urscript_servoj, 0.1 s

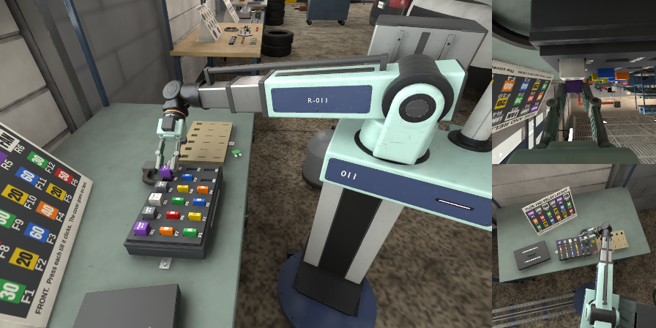R joints 88 79 77 77 53 -101 70, 252 -529 101, 78 32 -54, -38 92 0, 27. Torso joints 709. Base. Camera 646 -88 537, -71 -35 -62, -44 90 0
servoj([1.5295, 1.3828, 0.077, 0.077, 0.9329, -1.7546, 1.2194])
rq_move(184)
set_torso([0.709])
set_base([0.000, 0.000, 0.0000])

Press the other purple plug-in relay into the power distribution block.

servoj([1.5295, 1.3651, 0.078, 0.078, 0.9303, -1.7442, 1.2052])
rq_move(205)
